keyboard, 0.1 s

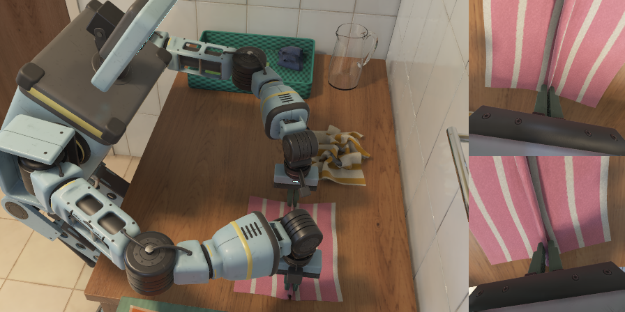R 137 1001 594, -1 100 0, 99 1 -12, 8. L 161 999 849, 0 100 0, -99 0 11, 3. Base. Camera 1021, 0 70 72, 100 0 0

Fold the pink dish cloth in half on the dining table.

R> d1 r19 x1 L> d1 r19 x2
